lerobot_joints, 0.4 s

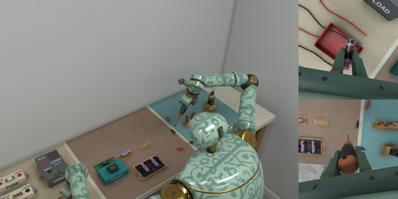R joints 151 54 -108 121 -104 106 -158, 453 -231 276, 29 1 -96, 14 -99 4, 33. L joints 105 79 -91 106 -129 91 15, 525 456 103, 33 8 -94, 24 -97 1, 17. Torso joints 230. Base. Camera -365 853 1373, 56 -56 -61, -70 -72 2
{"right_j1.pos": 150.8, "right_j2.pos": 54.1, "right_j3.pos": -108.2, "right_j4.pos": 120.8, "right_j5.pos": -103.9, "right_j6.pos": 105.5, "right_j7.pos": -158.4, "right_grip.pos": 30, "left_j1.pos": 105.3, "left_j2.pos": 79.5, "left_j3.pos": -90.8, "left_j4.pos": 106.1, "left_j5.pos": -128.9, "left_j6.pos": 90.9, "left_j7.pos": 14.9, "left_grip.pos": 15, "t1.pos": 230.2, "forward.pos": 0.0, "left.pos": 0.0, "turn_left.pos": 0.0}

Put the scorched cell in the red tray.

{"right_j1.pos": 150.8, "right_j2.pos": 54.0, "right_j3.pos": -108.2, "right_j4.pos": 120.8, "right_j5.pos": -104.0, "right_j6.pos": 105.6, "right_j7.pos": -158.5, "right_grip.pos": 0, "left_j1.pos": 103.2, "left_j2.pos": 80.0, "left_j3.pos": -91.1, "left_j4.pos": 102.7, "left_j5.pos": -128.1, "left_j6.pos": 87.2, "left_j7.pos": 13.2, "left_grip.pos": 0, "t1.pos": 230.3, "forward.pos": -0.1, "left.pos": 0.1, "turn_left.pos": 0.0}
